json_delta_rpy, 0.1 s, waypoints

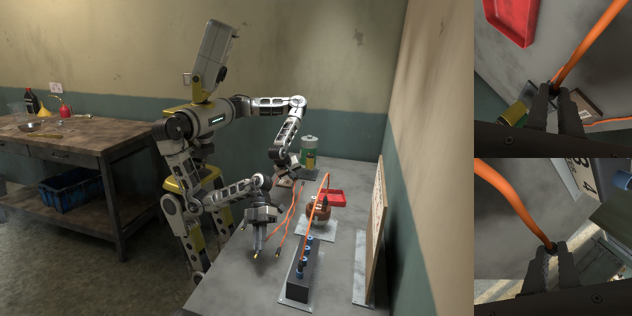R 467 -285 104, 30 -61 -73, 86 -16 49, 13. L 373 241 105, 19 62 -76, -78 -38 -50, 13. Base. Camera 830 -972 717, -50 78 -37, 84 54 -1

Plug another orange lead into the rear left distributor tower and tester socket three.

{"right": {"position": {"x": 17.7, "y": -1.3, "z": 20.6}, "rotation": {"roll": 8.6, "pitch": -8.9, "yaw": -6.5}, "grip": 0.00}, "left": {"position": {"x": 18.5, "y": -7.3, "z": 19.8}, "rotation": {"roll": -6.4, "pitch": -11.4, "yaw": 3.8}, "grip": 0.00}, "base": {"forward": 0.4, "left": 0.0, "turn_left": 0.0}}
